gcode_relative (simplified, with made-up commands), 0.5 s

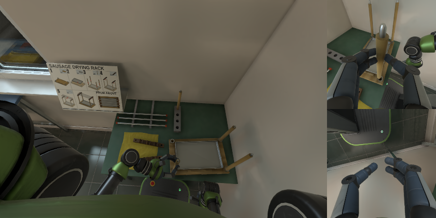R 104 -220 750, 7 0 -100, 100 0 7, 16, tips 0 -18 145, 12 16 146, -12 16 146. L 230 -22 1069, 44 -78 -44, -88 -48 -3, 12, tips 0 13 144, 12 -17 146, -12 -15 146. Base. Camera 94 14 1825, 50 10 -86, 20 -98 0

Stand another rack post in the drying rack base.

T1 G91 G1 X0.0 Y0.0 Z0.0 A0.0 B0.0 C0.0 S16.0
T2 G91 G1 X-3.3 Y-0.5 Z-2.8 A-0.1 B0.4 C-0.6 S0.0
